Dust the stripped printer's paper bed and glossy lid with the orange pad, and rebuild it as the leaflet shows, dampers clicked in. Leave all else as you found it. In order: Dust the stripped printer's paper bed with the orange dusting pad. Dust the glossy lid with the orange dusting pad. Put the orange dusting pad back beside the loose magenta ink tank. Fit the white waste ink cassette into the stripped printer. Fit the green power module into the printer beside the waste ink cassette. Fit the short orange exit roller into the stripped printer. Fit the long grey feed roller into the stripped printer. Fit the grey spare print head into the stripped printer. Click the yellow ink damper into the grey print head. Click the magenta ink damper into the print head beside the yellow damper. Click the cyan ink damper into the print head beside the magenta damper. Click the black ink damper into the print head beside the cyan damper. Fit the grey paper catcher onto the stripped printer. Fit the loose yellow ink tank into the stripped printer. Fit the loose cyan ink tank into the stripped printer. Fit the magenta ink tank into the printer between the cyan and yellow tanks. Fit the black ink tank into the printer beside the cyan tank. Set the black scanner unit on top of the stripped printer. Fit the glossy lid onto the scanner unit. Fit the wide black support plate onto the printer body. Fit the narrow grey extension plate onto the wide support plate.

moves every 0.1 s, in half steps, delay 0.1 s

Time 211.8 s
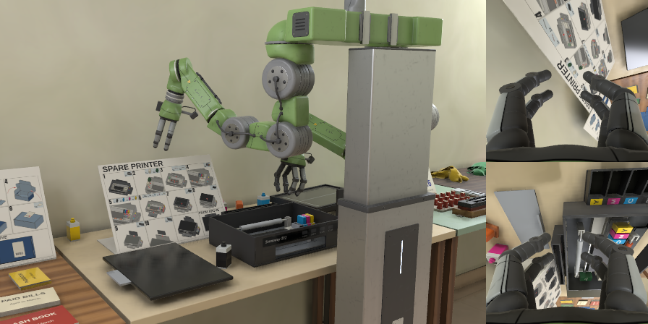C509 R538604714482598488557501418047t519468646i518532647m482531646r482469646e606565678 L429555689468594513500514401048t518532646i518468646m482468646r482532647e498541644

R506484613505500494500 L482442539500524522500e483490529
R524480609507500495500 L485456529502518518500e486500521
R543482604507502493500 L492476517503514512500
R557482598507502493500 L501494506503510508500
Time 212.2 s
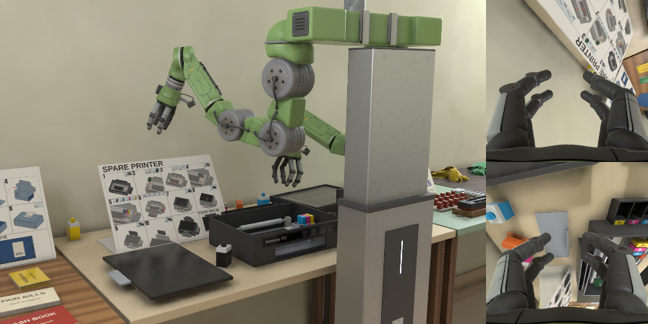C509 R540601738486599490557500418047t519468646i518531647m482531646r482469646e598560690 L425545697458589519483512402048t518532646i518468646m482468646r482532647e495540648

R570484591507500493500 L508510505504508504500
R579484584509500493500 L517528516500510504500
R585486578507500493500 L523540532494514503500
R590486571507500495500 L533556553488520503500
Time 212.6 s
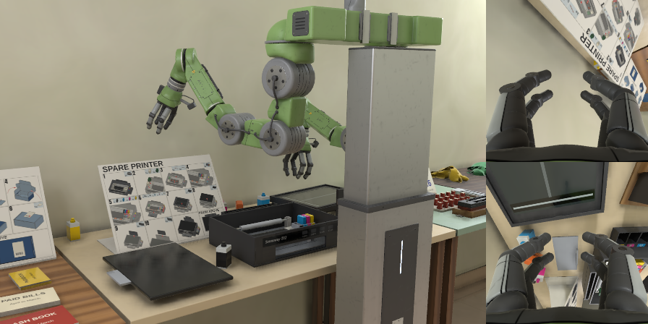C509 R552598754490599493557500418047t519468646i518531647m482531646r482469646e598556696 L426547699456587522477513404048t518532646i518468646m482468646r482532647e496543647

R596486567505500494500 L542564568484526503500
R599486561505500492500 L545568576484530503500
R601484558505500492500 L547570579482530500500
R604486552507500493500 L545568578482530500500
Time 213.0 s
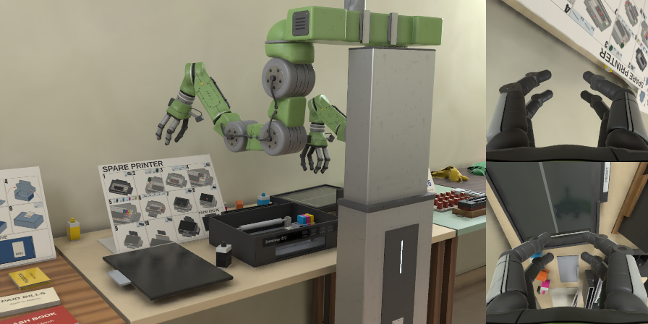C509 R574595770495600496557500418047t519468646i518531647m482531646r482469646e603551702 L434561714459589520458501409048t518532646i518468646m482468646r482532647e501550654

R602486548507500495500 L545566578482530500500
R591488540505500494500 L545566578482530500500
R575488533503500494500 L547566579482530500500
R552494521 L545568578482530498500
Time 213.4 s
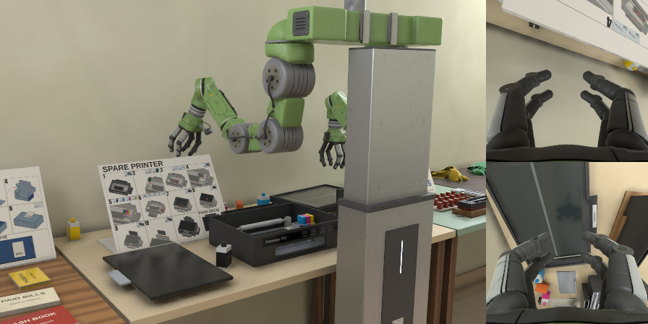C509 R593593780498600499557501418047t519468646i518531647m482531646r482469646e607549707 L443575730462591515440489421048t518532646i518468646m482468646r482532647e504552663

R533496511 L543570576484528499500
R518496506502500498500 L534580563486524499500
R510496501 L528594547490520499500
L516604526496512500500
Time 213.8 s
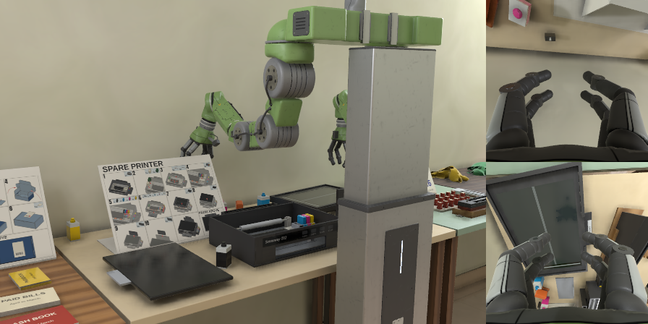C509 R600592783500600500557500418047t519468646i518531647m482531646r482469646e609548708 L452591745466593511427480435048t518532646i518468646m482468646r482532647e506551671

L507608509500506500500
L500596498
L499580494
L498554496
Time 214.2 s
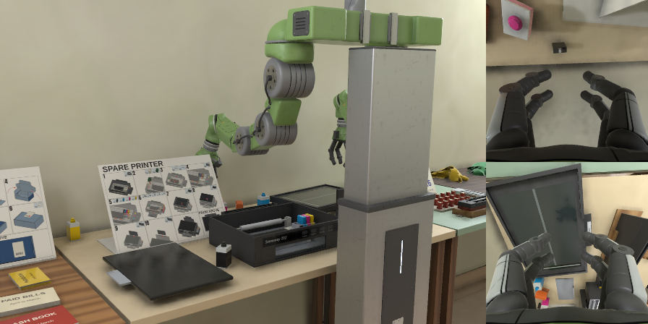C509 R600592782500600500557500418047t519468646i518531647m482531646r482469646e609548708 L453612748466594510424479438048t518532646i518468646m482468646r482532647e507557671

R500498498 L500534496
L500516498
L500508496
hold
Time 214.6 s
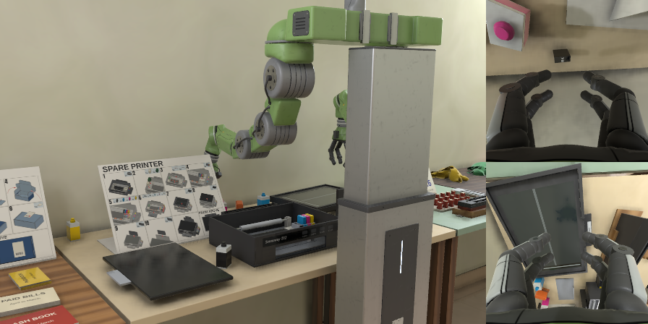C509 R600592783500600500557500418047t519468646i518531647m482531646r482469646e609548708 L453619748466593511424480438048t518532646i518468646m482468646r482532647e507558670

hold
hold
hold
L500500498
hold
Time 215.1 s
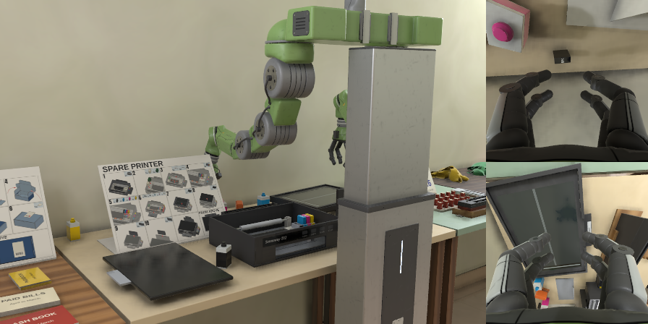C509 R600592783500600500557500418047t519468646i518531647m482531646r482469646e609548708 L453619748466593511424480438048t518532646i518468646m482468646r482532647e507558670

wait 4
R498496496 L498498496
hold
L498498496
hold
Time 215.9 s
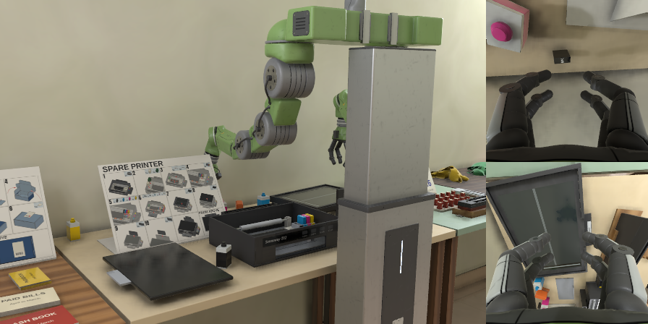C509 R600592782500600500557500418047t519468646i518531647m482531646r482469646e609548708 L453619747466593511424480438048t518532646i518468646m482468646r482532647e507558670

hold
L500512498500498498500
L500526498
L500546498500498500500
L500556498500498500500
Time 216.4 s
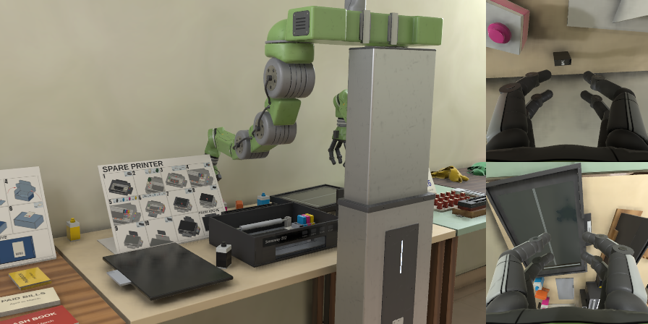C509 R600592782500600500557500418047t519468646i518531647m482531646r482469646e609548708 L453622747467594511424480437048t518532646i518468646m482468646r482532647e506558671

L500550498500498500500
L500532498
L500518498
R500498496 L500508498
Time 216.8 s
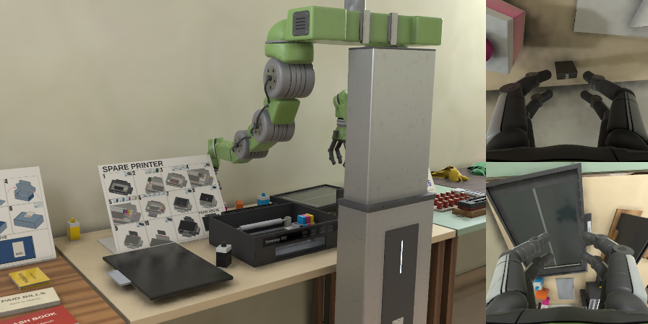C509 R600592782500600500557500418047t519468646i518531647m482531646r482469646e609548708 L453632748467594510425480437048t518532646i518468646m482468646r482532647e506558672

L500502498
hold
hold
Lt500498500i500502500m500502500r500497500
Lt500492500i500508500m500508500r500492500
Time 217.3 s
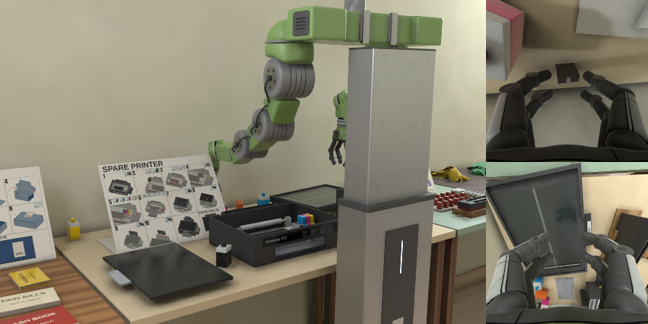C509 R600592782500600500557500418047t519468646i518531647m482531646r482469646e609548707 L453633748467594510425480437048t518532646i518468646m482468646r482532647e506558673

Lt500489500i500511500m500512500r500488500
Lt500489500i500511500m500511500r500489500
Lt500495499i500507498m500508498r500492498
Lt500488495i500519493m500517493r500483493
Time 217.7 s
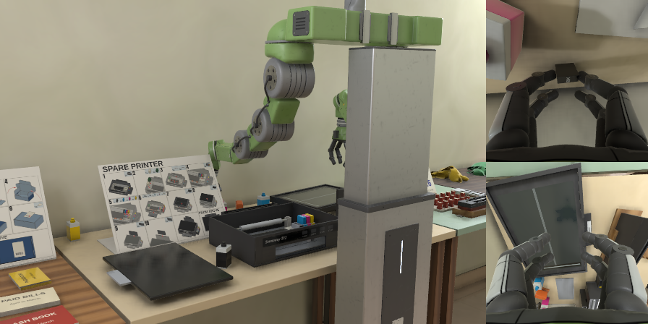C509 R600592782500600500557500418047t519468646i518531647m482531646r482469646e609548707 L453633748467594510425480437029t518522647i518476647m482481646r482519646e506558673

Lt500480491i500530486m500526487r500474487
Lt500479491i500531486m500523489r500477488
L500496496t500478491i500533485m500515493r500484492
L500486496m500514494r500485493
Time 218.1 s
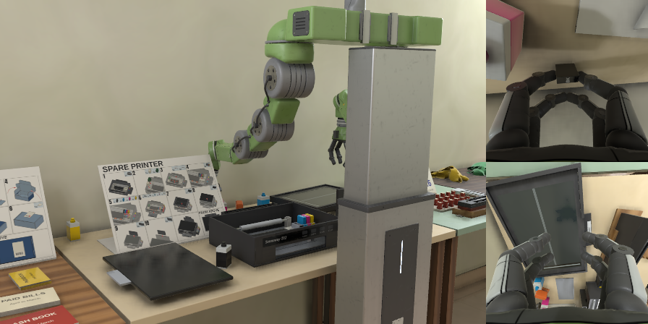C509 R600592782500600500557500418047t519468646i518531647m482531646r482469646e609548707 L453633748467594510425480437026t518520645i518478646m482495640r482505640e506558672

L500472496
L500446498e502500496
L500424498e502498496
L500408498
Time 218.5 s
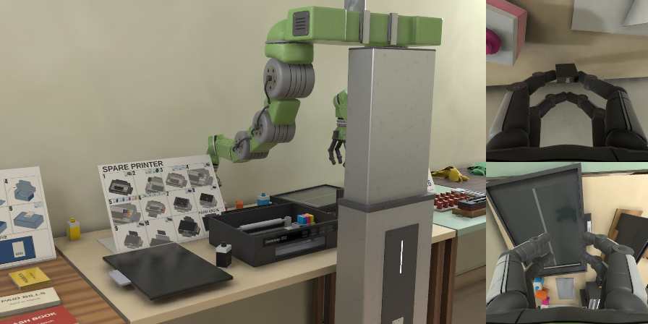C509 R600592782500600500557500418047t519468646i518531647m482531646r482469646e609548707 L453626748466594510425480437026t518520645i518478646m482495641r482505641e506559671

L500404498
L500412498
L500426498
L500448498
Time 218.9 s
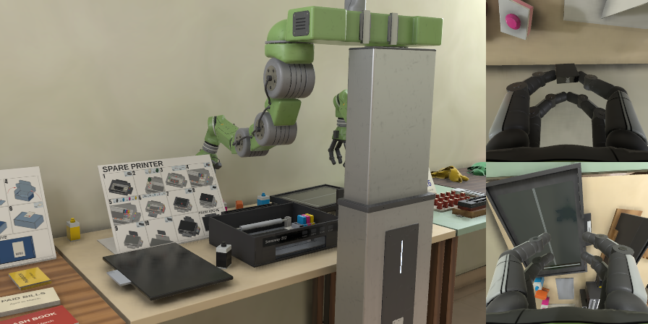C509 R600592782500600500557500418047t519468646i518531647m482531646r482469646e609548708 L453606748466594511425480437026t518520645i518478646m482495641r482505641e506555671

L498468498
L500484496
L500488496
hold
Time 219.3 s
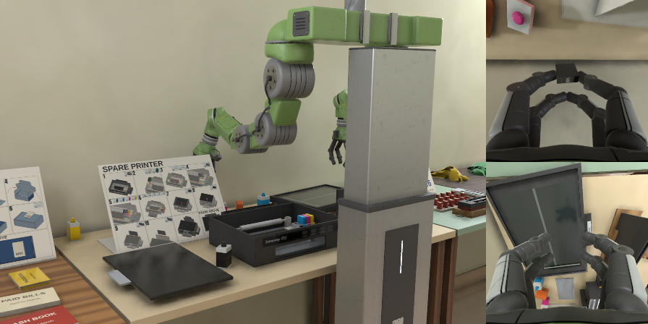C509 R600592782500600500557500418047t519468646i518531647m482531646r482469646e609548708 L453601748467594510425480437026t518520645i518478646m482495641r482505641e506554671

hold
hold
L500486498
L498470496
L493444487500502500500
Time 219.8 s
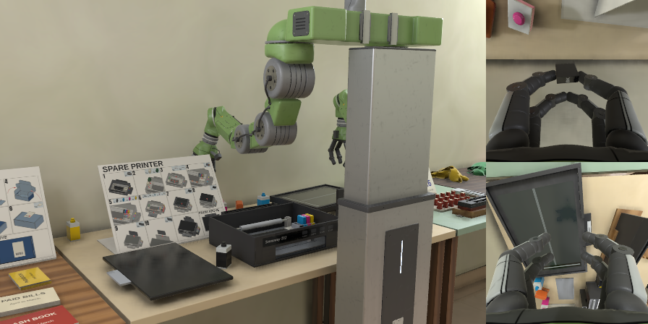C509 R600592782500600500557500418047t519468646i518531647m482531646r482469646e609548707 L453600748466594510425480437026t518520645i518478646m482495641r482505641e506553672

L484426472496506502500
L474416453492512503500
L464416436490516503500
L456420428488520503500
